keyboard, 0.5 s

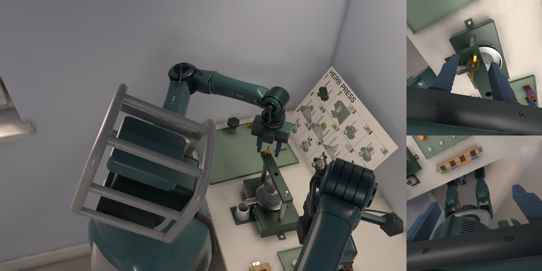R 188 639 315, 0 100 0, 6 0 -100, 110. L 197 937 823, 1 100 -1, 93 -1 -36, 46. Base. Camera 1151, -1 73 69, 100 1 0

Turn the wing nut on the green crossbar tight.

L> d25 r4 w10
